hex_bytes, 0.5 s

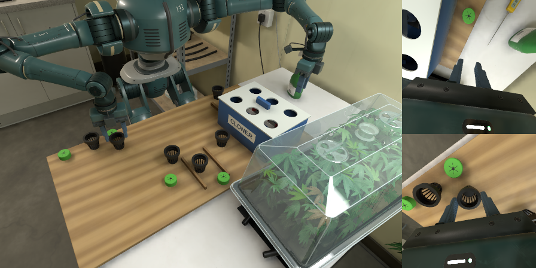R -295 613 642, 1 100 1, 95 -1 32, 53. L 387 517 815, 0 100 2, 67 -2 75, 28. Base. Camera 681, 1 68 73, 100 -1 0

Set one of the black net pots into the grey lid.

7F298C6728008008008A3800800800800800800BF7800800800
